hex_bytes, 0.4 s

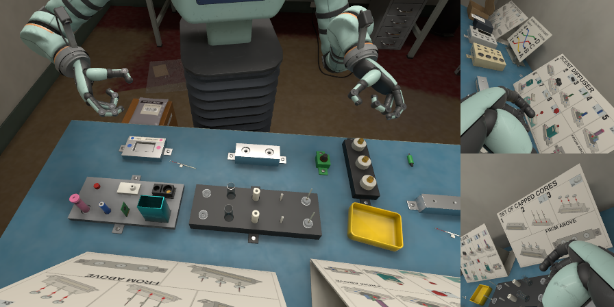R -205 355 403, 97 26 -3, -12 31 -94, 34, tips 13 7 95, 13 70 94, 5 37 63. L 268 363 363, -43 23 -88, -89 -26 37, 35, tips 13 -6 96, 13 -70 94, 5 -37 63. Camera 618, -1 81 59, 100 1 0

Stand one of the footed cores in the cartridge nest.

650959BFF8FB6045A1CF58118B57E48227567D78008007DB49C7CB9C270357CA25DBF81174A7FA8168B8806800800800
